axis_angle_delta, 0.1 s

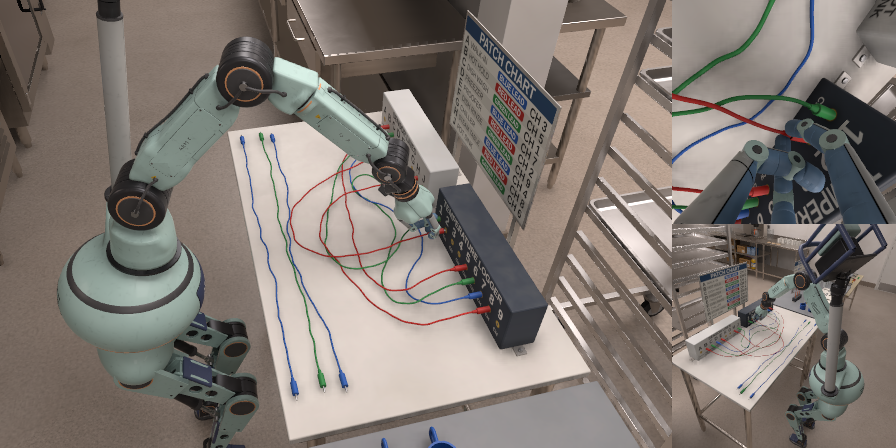R 591 -109 54, 43 0 -90, 90 1 43, 17, tips 0 28 102, 10 4 148, -9 4 148. Base. Camera 131 -1050 1037, 18 71 -68, 97 -24 0

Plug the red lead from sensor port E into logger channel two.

position: 0.0 0.0 0.0; gripper: 0.1; thumb: 0.0 0.0 -0.1; index: -1.4 -0.5 -0.6; middle: 1.4 -0.4 -0.7
base: 0.0 0.0 0.0
